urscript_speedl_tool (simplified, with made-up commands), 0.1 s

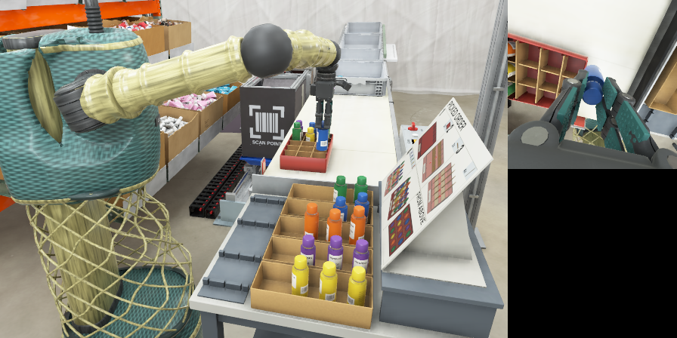R 232 426 1335, -1 100 0, -26 0 -96, 23. Base. Camera 631, -1 41 91, 100 2 0

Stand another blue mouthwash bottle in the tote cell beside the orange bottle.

speedl(in_tool([-0.017, -0.232, 0.022, 0.00, 0.00, 0.00]), a=5)
rq_move(255)
set_base([0.000, 0.000, 0.00])
